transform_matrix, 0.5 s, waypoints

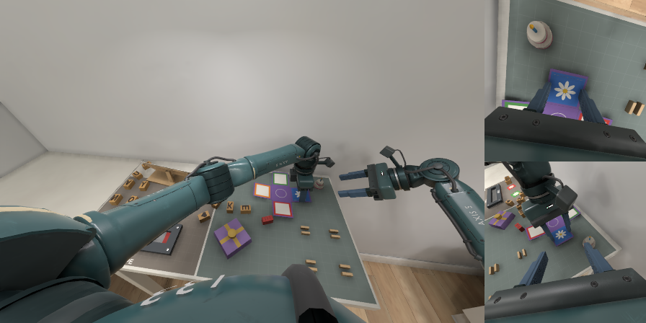R 552 -187 923, 13 78 -62, 99 -16 0, 70. L 554 -70 838, 3 -14 -99, -98 -18 0, 54. Base. Camera 110 26 1333, 72 23 -65, 30 -95 0
right matrix: 0.099 0.987 0.128 0.552 0.611 -0.162 0.775 -0.187 0.786 0.002 -0.618 0.923; gripper: 0.070
left matrix: 0.177 -0.984 0.029 0.554 -0.973 -0.179 -0.143 -0.070 0.146 -0.003 -0.989 0.838; gripper: 0.054
base: 0.000 0.000 0.000

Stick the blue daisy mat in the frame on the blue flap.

right matrix: 0.098 0.987 0.129 0.552 0.612 -0.162 0.775 -0.187 0.785 0.003 -0.619 0.923
left matrix: 0.177 -0.984 0.029 0.554 -0.973 -0.179 -0.143 -0.069 0.146 -0.003 -0.989 0.840; gripper: 0.058
base: -0.001 0.000 0.000
